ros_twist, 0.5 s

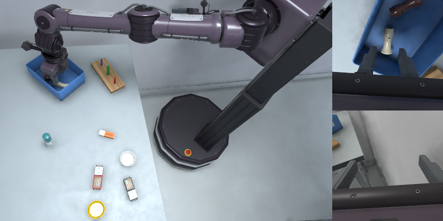R 420 9 120, 79 53 -30, 55 -84 -4, 110. L 531 589 90, 1 1 -100, 44 -90 -1, 38. Camera -1 858 1001, 13 -46 -88, -74 -64 22

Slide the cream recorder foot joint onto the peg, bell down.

right_twist: {linear: {x: 0.000, y: 0.000, z: 0.000}, angular: {x: 0.00, y: 0.00, z: 0.00}}
right_gripper: {position: 0.110}
left_twist: {linear: {x: -0.003, y: -0.001, z: -0.103}, angular: {x: 0.00, y: -0.01, z: -0.02}}
left_gripper: {position: 0.038}
